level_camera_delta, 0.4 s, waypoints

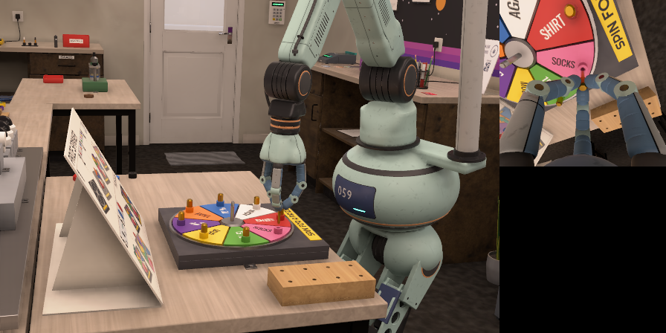R 81 396 1210, 0 100 0, 69 0 -73, 7, tips 0 -11 146, 10 6 146, -10 6 145. Base. Camera 500, 1 26 97, 100 -5 0

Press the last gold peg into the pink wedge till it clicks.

R500521499500499500501t500517490i477486482m523488483 B499500500
